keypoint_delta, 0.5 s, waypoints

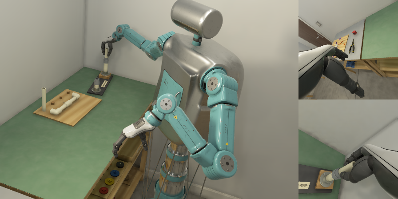R -182 804 2034, -1 100 0, -83 -1 55, 17, tips 16 29 124, 21 62 126, 4 60 126. L 31 724 926, 0 100 0, 93 0 38, 96, tips 15 12 123, 21 -106 124, 4 -106 125. Base. Camera 988, 6 48 87, 99 -13 0

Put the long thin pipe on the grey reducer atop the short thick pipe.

R495460495514500491486500509t500494500i500509500m500511500 L500500500 B500500500
